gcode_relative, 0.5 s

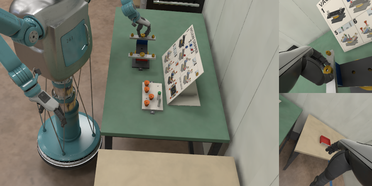R 339 -455 1153, 0 0 -100, 100 0 0, 96, tips 15 -12 123, 21 106 124, 4 106 125. L 302 445 999, -1 0 -100, -59 -80 1, 23, tips 15 -28 124, 22 -66 125, 4 -65 124. Base. Camera 973 -1061 2198, -27 63 -72, 88 47 8

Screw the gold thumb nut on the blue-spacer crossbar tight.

T2 G91 G1 X-2.1 Y-0.2 Z-1.0 A0.1 B0.2 C-50.7 S8.2
T2 M100 (thumb) -0.3 3.2 0.0
T2 M100 (index) -0.4 -1.6 0.8
